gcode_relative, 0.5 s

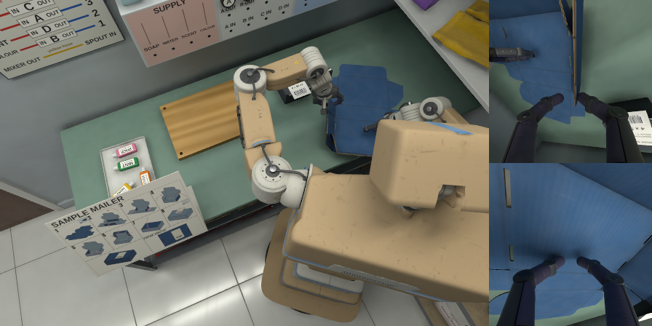R 487 -33 22, 20 29 -93, -42 89 19, 18, tips 0 -17 145, 0 18 147. L 490 158 138, 26 -30 -92, -14 93 -35, 21, tips 0 19 146, 0 -18 147. Base. Camera -218 246 1173, 35 14 -93, 27 -96 -4

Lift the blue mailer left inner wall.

T1 G91 G1 X0.3 Y-0.2 Z-0.2 A0.0 B0.0 C0.0 S30.7
T2 G91 G1 X38.7 Y10.2 Z-27.6 A0.0 B-0.3 C-0.2 S20.4
